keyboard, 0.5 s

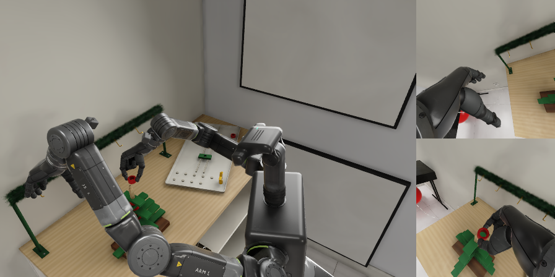R -284 714 771, -9 90 -42, -97 0 22, 14, tips 15 26 124, 15 65 125, 7 45 63, -11 43 56, -22 42 50. L -396 552 548, 0 100 0, 98 0 -21, 96, tips 15 12 123, 21 -106 124, 4 -106 125, -13 -107 122, -28 -104 102. Base. Camera 1031, -1 58 82, 100 2 0

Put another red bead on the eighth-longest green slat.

R> a5 f1 s8 e1 x14
